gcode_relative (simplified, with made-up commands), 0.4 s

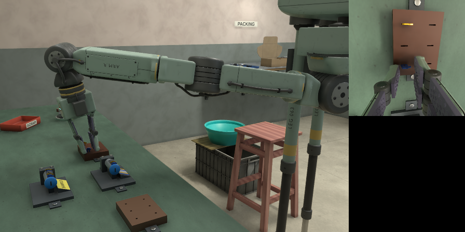R 721 -455 862, -18 6 -98, -94 29 19, 20. Camera 1151 274 1158, -71 -66 -25, -68 73 0

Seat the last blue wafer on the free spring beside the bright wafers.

G91 G1 X1.1 Y0.0 Z0.2 A-1.7 B-0.3 C-8.1 S21.2
